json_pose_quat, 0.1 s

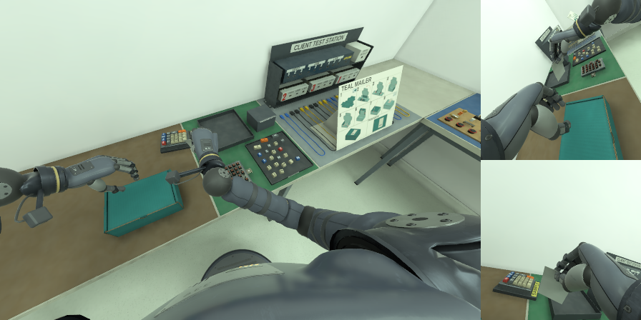R 532 38 1015, 70 28 -65, 71 -17 69, 0, tips 15 42 123, 21 52 125, 2 50 125, -11 45 119, -27 48 108. L 431 250 994, 12 -17 -98, -56 80 -21, 31, tips 15 -24 124, 21 -70 125, 4 -70 125, -13 -70 122, -27 -73 109. Base. Head -15 54. Camera 121 -19 1426, 57 -15 -81, -26 -97 0
{"right": {"position": [0.532, 0.038, 1.015], "rotation": [0.153, 0.660, 0.625, 0.388], "gripper": 0.000, "thumb": [0.015, 0.042, 0.123], "index": [0.021, 0.052, 0.125], "middle": [0.002, 0.050, 0.125], "ring": [-0.011, 0.045, 0.119], "little": [-0.027, 0.048, 0.108]}, "left": {"position": [0.431, 0.250, 0.994], "rotation": [0.032, -0.298, 0.949, -0.102], "gripper": 0.031, "thumb": [0.015, -0.024, 0.124], "index": [0.021, -0.070, 0.125], "middle": [0.004, -0.070, 0.125], "ring": [-0.013, -0.070, 0.122], "little": [-0.027, -0.073, 0.109]}, "base": [0.000, 0.000, 0.000], "head": [-0.261, 0.943]}

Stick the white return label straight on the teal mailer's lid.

{"right": {"position": [0.514, 0.079, 1.016], "rotation": [0.205, 0.642, 0.586, 0.450], "thumb": [0.016, 0.073, 0.105], "index": [0.019, 0.029, 0.112], "middle": [0.005, 0.036, 0.117], "ring": [-0.012, 0.046, 0.119], "little": [-0.027, 0.048, 0.109]}, "left": {"position": [0.430, 0.250, 0.995]}}
